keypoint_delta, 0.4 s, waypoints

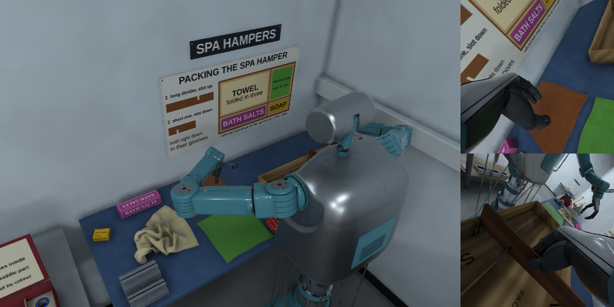R 539 1100 1383, -3 100 -3, -76 -4 -65, 0, tips 16 40 125, 24 53 125, 6 52 125. L -42 1019 1176, 0 100 0, 9 0 -100, 40, tips 15 -19 124, 21 -74 125, 4 -74 125. Base. Camera 1200, 1 60 80, 100 -2 0

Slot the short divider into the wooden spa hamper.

R503509502498501500492500494t500527487i496486493m499488493 L500500500t500500500i500500500m500500500 B500500500
